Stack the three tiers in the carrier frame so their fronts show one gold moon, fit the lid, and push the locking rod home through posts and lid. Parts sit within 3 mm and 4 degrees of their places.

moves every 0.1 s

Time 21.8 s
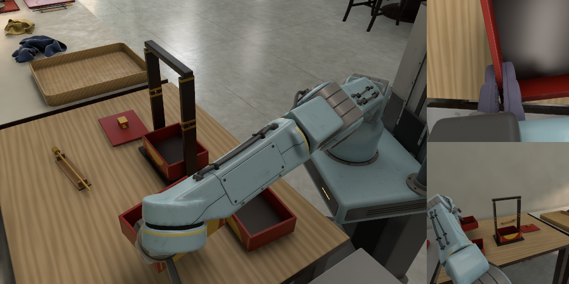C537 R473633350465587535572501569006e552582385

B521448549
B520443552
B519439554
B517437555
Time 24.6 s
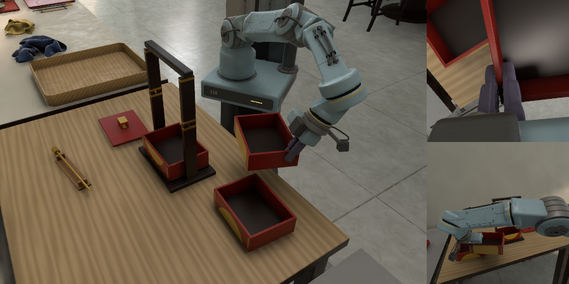C537 R546633415452587492484500599006e563583500

hold
hold
hold
R493497509501498500500
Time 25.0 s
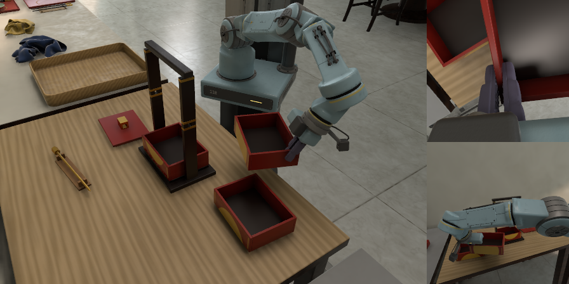C537 R546633416452587492484500599006e563583501

R486496519501496500500
R481496527500494501500
R480500529500493501500
R478501531501493501500
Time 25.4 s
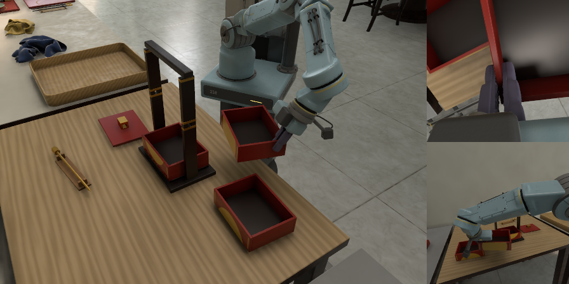C537 R539632426452587487476501597006e564566511

R474502534502491501500
R472503538501489500500
R472504539501488500500
R473504537501488501500
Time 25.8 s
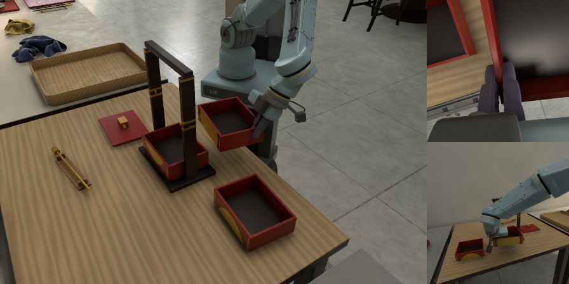C537 R527634441455587480460501592006e560550522

R476504528501490501500
R478503520501492501500
R478504511501494501500
R481503504501495501500
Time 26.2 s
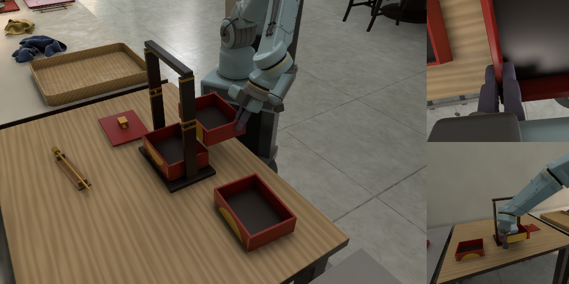C537 R517636451458587475448500586006e555543527

R488502501501497500500
hold
hold
R500499500
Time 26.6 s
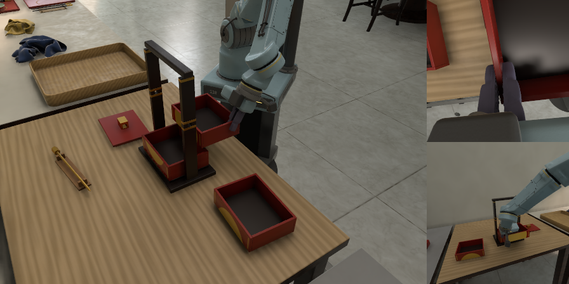C537 R514636451459587474446500584006e552543527

R498499499500500501500
R491500494
R482502489
R474503484
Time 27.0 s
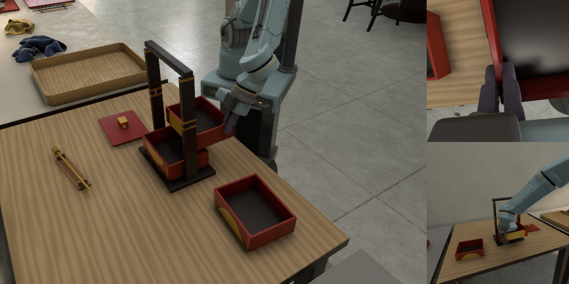C537 R509637447458587474446499584006e550544524

R471503483
R470503482
R471502482
R476501485
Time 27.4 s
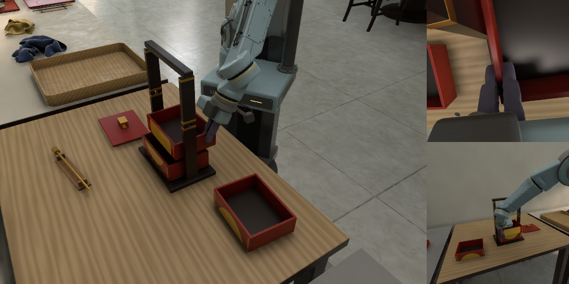C537 R496638440458587474446499584006e541548517

R482501489
R491500494
R497500498
hold
hold
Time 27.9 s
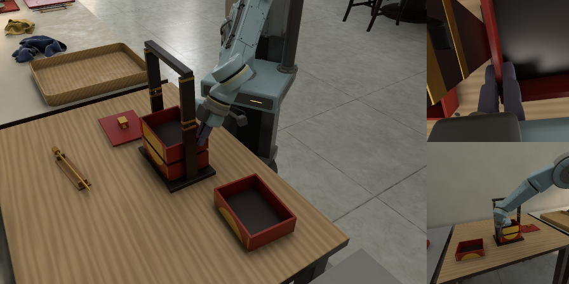C537 R492639437458587474446499584006e538550515

R500503501
R500505501
R500506500
R500505500
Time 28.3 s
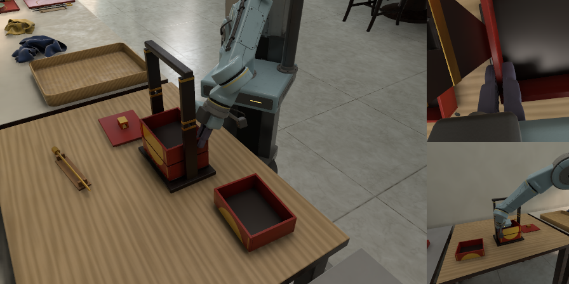C537 R492641437458587474446499584006e538551514

hold
hold
R500500500
hold
R500501500499500500512
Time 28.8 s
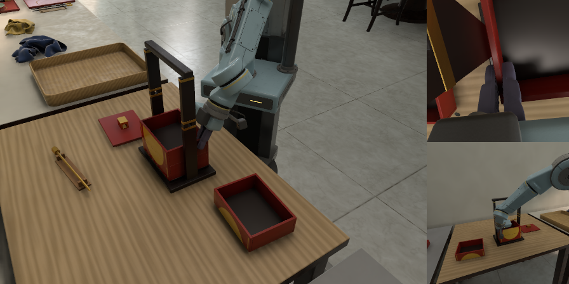C537 R492641438458587473446500584006e538551514

hold
hold
hold
R501498500
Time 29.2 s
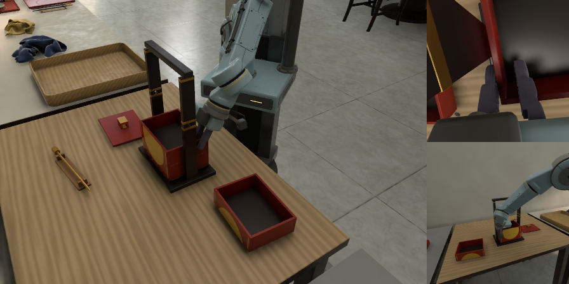C537 R492642438458587473446500584018e538551514

R505493501
R509486501500500500508
R512478504
R515475505
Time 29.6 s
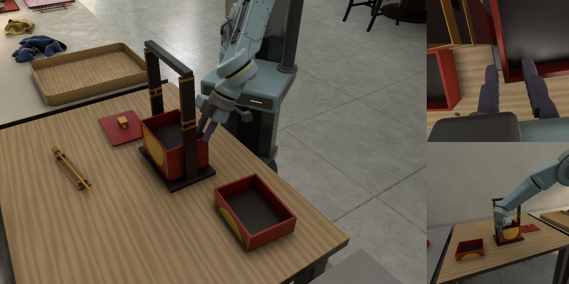C537 R497634439458587473446500584026e540548517

R521481501500501500500
R527491493500502500500
R536499484500502500500
R544505479501503500500
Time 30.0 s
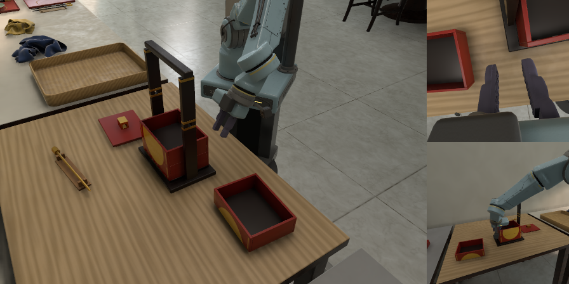C537 R510631435458587474448500586026e546548519

R547513477501503500500
R544519477500503500500
R536526476500503500500
R527532476500503500500
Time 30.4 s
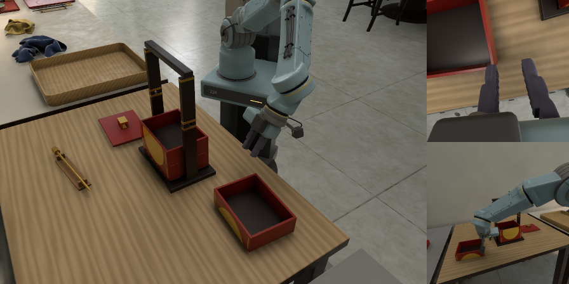C537 R528640424456587477452499588026e557561511

R514530481500502499500
R504522488499501499500
R498511495
R499504499500500500500
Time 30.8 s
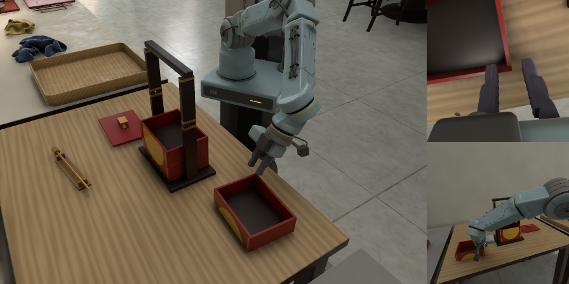C537 R530648420456587477454500589026e558570505

hold
hold
R495506499
R491513499
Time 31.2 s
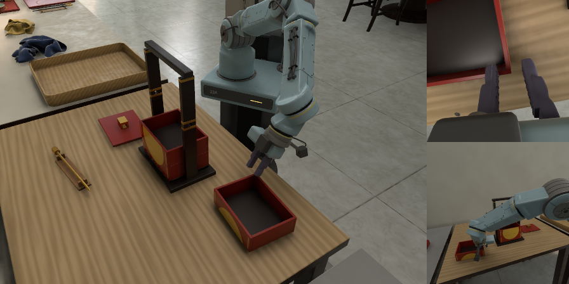C537 R528650419456587477454500589026e558571505

R489517499
R491516499
R492514499
R493512499
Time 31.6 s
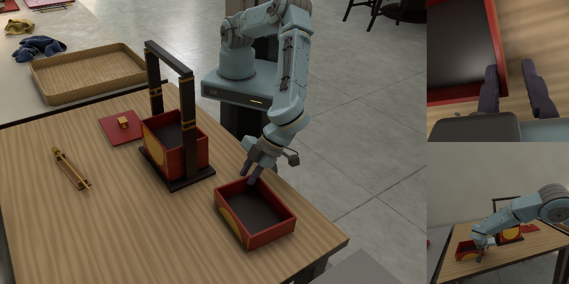C537 R524657419456587477454500589026e556574502

R496506500
R499502500
hold
hold
R500499500500500500474
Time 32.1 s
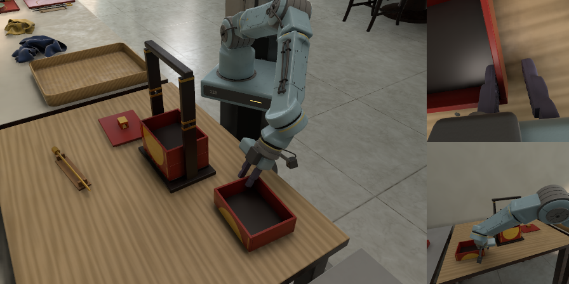C537 R524658419456587477454500589026e556575502

hold
hold
hold
hold
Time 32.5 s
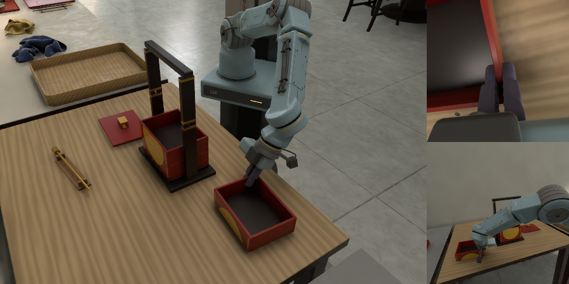C537 R524658419457587477454500589006e556575502

hold
R500499500
R500491499
R500482499
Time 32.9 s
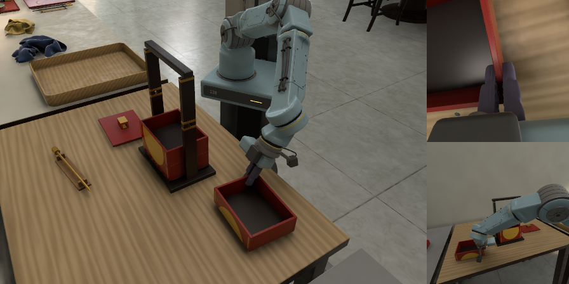C537 R524655419456587478454500589006e555574502

R500478500
R500481501
R500489500
R500496499499500500500
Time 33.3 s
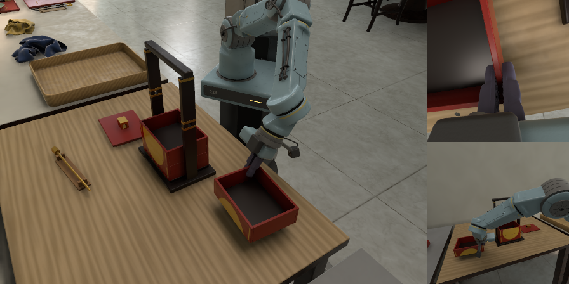C537 R524649419457587478454500589006e555571504

hold
hold
R500489506
R499478513499499500500
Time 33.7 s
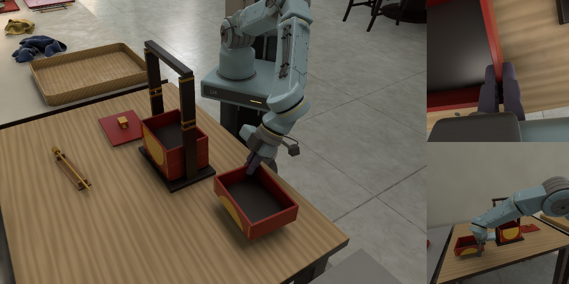C537 R524648420456587478454500589006e555569505

R499468523
R498464531499499500500
R497463537500498500500
R495464539500498500500
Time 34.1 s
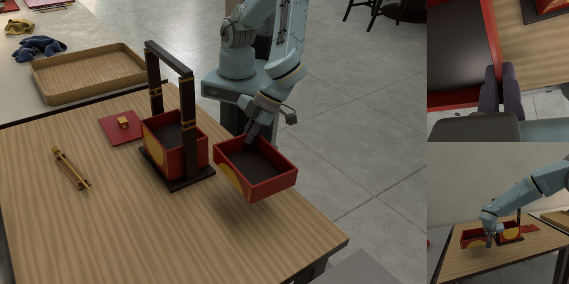C537 R522631435457587476451500587006e555553517

R493468541500499500500
R491472544499499500500
R486477546499498500500
R483482547
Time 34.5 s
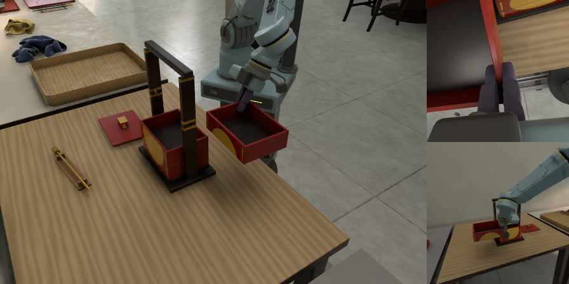C537 R517620454458587474449501586006e552537534

R479488547500499500500
R476494546
R472500544500499500500
R470504542
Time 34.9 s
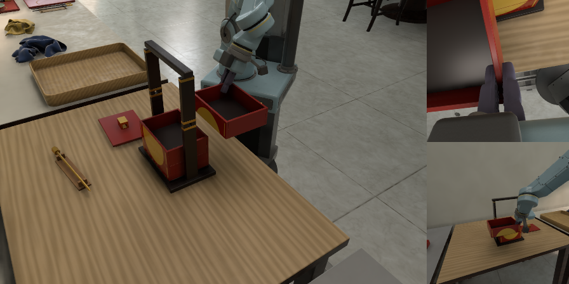C537 R506619474459587474448501585006e546527549

R467508538500499500500
R468509531
R472508520
R479505509
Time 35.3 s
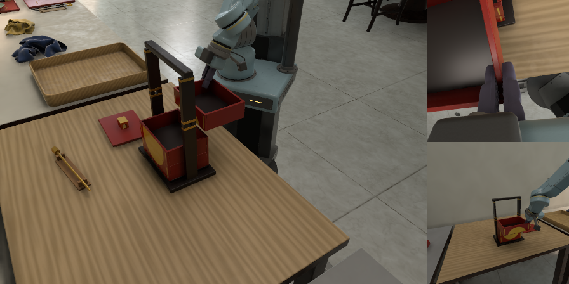C537 R494623485459587474447501585006e539524555

R488503503
R496500500499499500500
hold
hold
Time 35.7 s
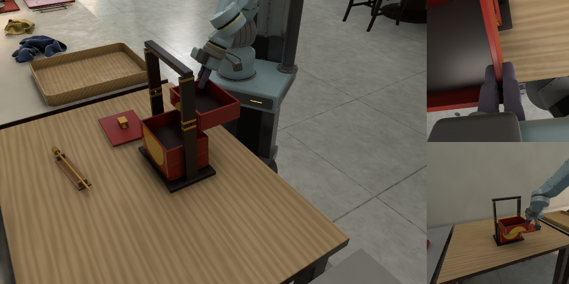C537 R492623486459587473446501584006e538524554

R492502494
R483504488
R475504483
R472503482
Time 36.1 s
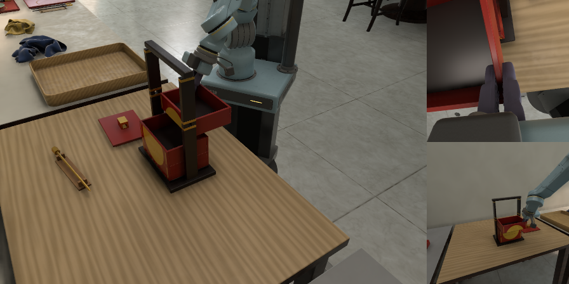C537 R484624480459587473446501584006e535526549

R470504481
R471503482
R476502485
R482502489
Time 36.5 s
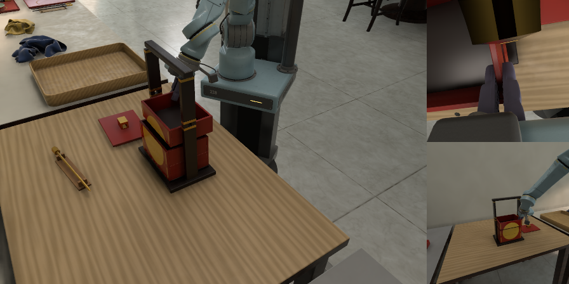C537 R472626473459587473446501584006e528530540

R490501494
hold
hold
hold
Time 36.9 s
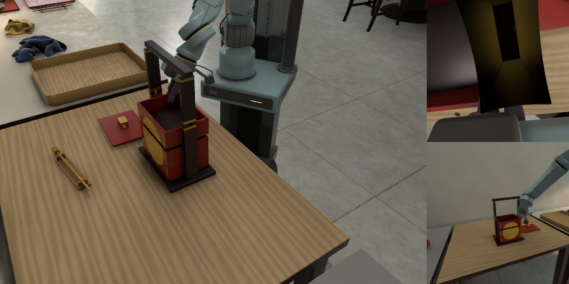C537 R471626472459587473446501584006e526530539

R500502500499500500500
R500504500
R500505500
R500505501
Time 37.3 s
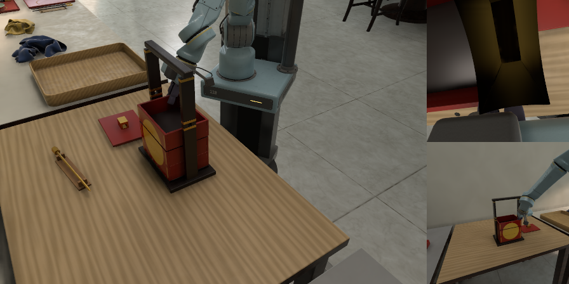C537 R471628472459587473446501584006e526531538

hold
R500501500
hold
hold
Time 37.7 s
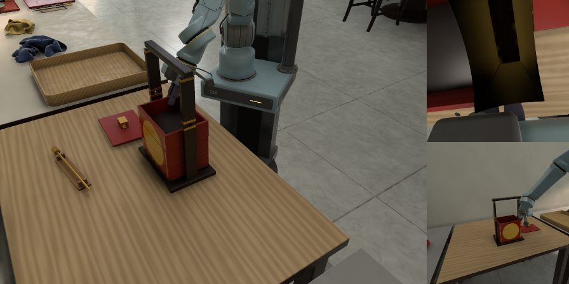C537 R471629472459587473446501584006e526531537

R500500500500500500512
hold
hold
hold
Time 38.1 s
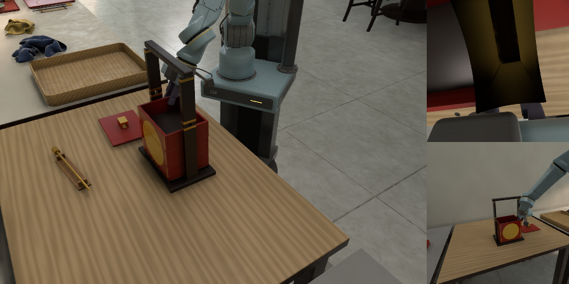C537 R471629472459587473446501584018e526531537

R501499500
R504494500
R508488501500500500538
R511480504
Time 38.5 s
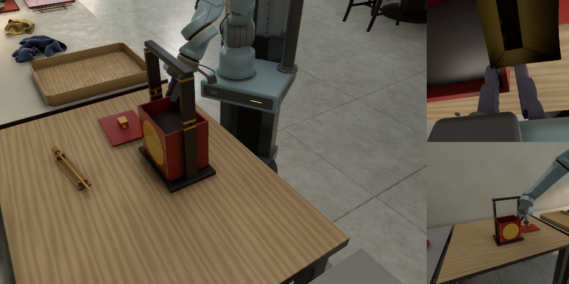C537 R473625473459587473446501584021e527530539

R511476507
R506480510500500501500
R497488512499501501500
R485497518499501502500
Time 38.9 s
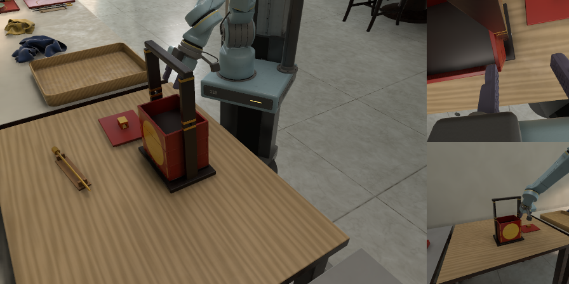C537 R474618477458586472447501585056e529526547

R474506524498501503500
R467518522498501504500
R464527516498501504500
R465534510498501504500
